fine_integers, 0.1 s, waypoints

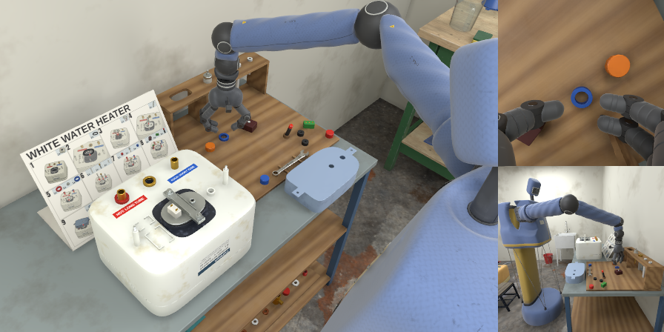R 930 -312 55, 0 0 -100, 60 80 0, 43, tips 0 -33 161, 15 32 160, -15 32 160. Base. Camera -12 527 1113, 50 -52 -70, -67 -74 7
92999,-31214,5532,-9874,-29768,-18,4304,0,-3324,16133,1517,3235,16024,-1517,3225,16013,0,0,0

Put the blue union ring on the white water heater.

92953,-31213,5566,-9986,-29819,-139,4308,0,-3784,16221,1517,3176,15958,-1517,3166,15955,-23,-2,0
